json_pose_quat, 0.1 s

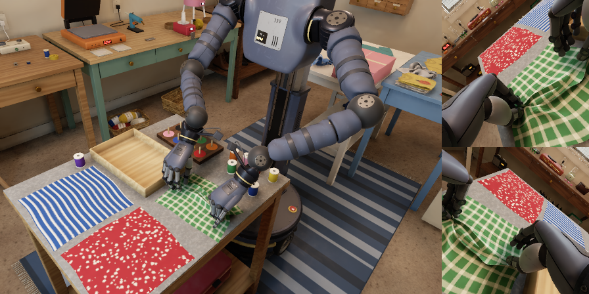R 608 87 812, 0 11 -99, 99 15 2, 22, tips 15 33 125, 22 68 127, 3 71 128, -13 70 122, -30 72 111. L 604 243 796, 2 -10 -99, -99 16 -4, 0, tips 15 -35 125, 21 -49 125, 3 -47 125, -12 -47 122, -27 -87 110. Base. Camera 1101 669 1525, -61 -53 -59, -69 72 7
{"right": {"position": [0.608, 0.087, 0.812], "rotation": [0.036, -0.652, -0.756, -0.042], "gripper": 0.022, "thumb": [0.015, 0.033, 0.125], "index": [0.022, 0.068, 0.127], "middle": [0.003, 0.071, 0.128], "ring": [-0.013, 0.070, 0.122], "little": [-0.030, 0.072, 0.111]}, "left": {"position": [0.604, 0.243, 0.796], "rotation": [0.025, 0.646, -0.762, 0.046], "gripper": 0.000, "thumb": [0.015, -0.035, 0.125], "index": [0.021, -0.049, 0.125], "middle": [0.003, -0.047, 0.125], "ring": [-0.012, -0.047, 0.122], "little": [-0.027, -0.087, 0.110]}, "base": [0.000, 0.000, 0.000]}

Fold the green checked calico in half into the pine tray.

{"right": {"position": [0.606, 0.085, 0.818], "rotation": [0.031, -0.645, -0.762, -0.037], "gripper": 0.050, "thumb": [0.014, 0.014, 0.124], "index": [0.022, 0.080, 0.126], "middle": [0.004, 0.078, 0.125], "ring": [-0.013, 0.078, 0.122], "little": [-0.028, 0.080, 0.110]}, "left": {"position": [0.604, 0.244, 0.794], "rotation": [0.017, 0.644, -0.763, 0.048], "thumb": [0.020, -0.076, 0.102], "index": [0.018, -0.026, 0.114], "middle": [0.005, -0.036, 0.119], "ring": [-0.012, -0.048, 0.122], "little": [-0.028, -0.088, 0.110]}}
